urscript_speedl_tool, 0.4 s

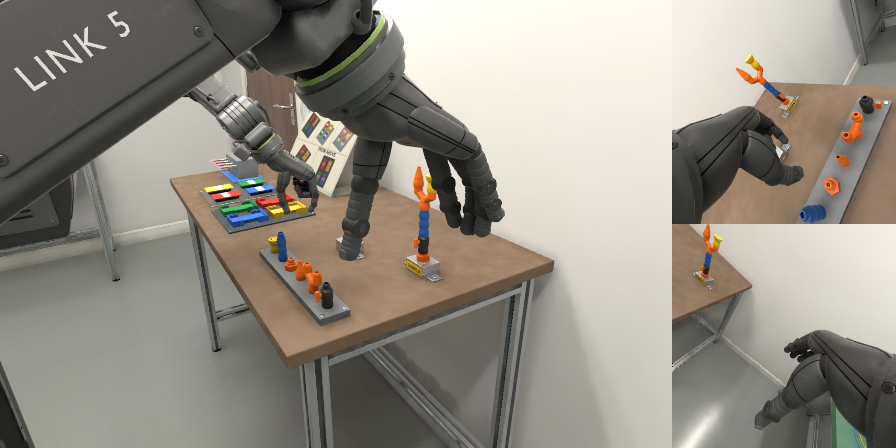R 48 127 298, 0 100 0, 88 0 47, 81, tips 13 -10 103, 18 89 104, 3 89 105, -11 90 102, -24 88 86. L -84 286 817, 0 100 1, -100 0 -3, 23, tips 13 -13 105, 13 -61 105, 5 -37 62, -8 -34 55, -18 -33 50. Base. Camera 439, -2 37 93, 100 4 0

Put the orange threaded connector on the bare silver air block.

speedl(in_tool([0.000, 0.000, 0.000, 0.00, 0.00, 0.00]), a=5) # right
rq_move(0) # right
set_thumb([0.000, 0.000, 0.000]) # right
set_index([0.000, 0.000, 0.000]) # right
set_middle([0.000, 0.000, 0.000]) # right
set_ring([0.000, 0.000, 0.000]) # right
set_little([0.000, 0.000, 0.000]) # right
speedl(in_tool([-0.008, 0.046, 0.165, 0.02, 0.01, 0.09]), a=5) # left
rq_move(180) # left
set_thumb([0.000, -0.010, 0.000]) # left
set_index([-0.001, 0.001, 0.001]) # left
set_middle([0.000, 0.000, 0.003]) # left
set_ring([0.000, 0.000, 0.000]) # left
set_little([0.002, 0.002, 0.001]) # left
set_base([0.000, 0.000, 0.000])
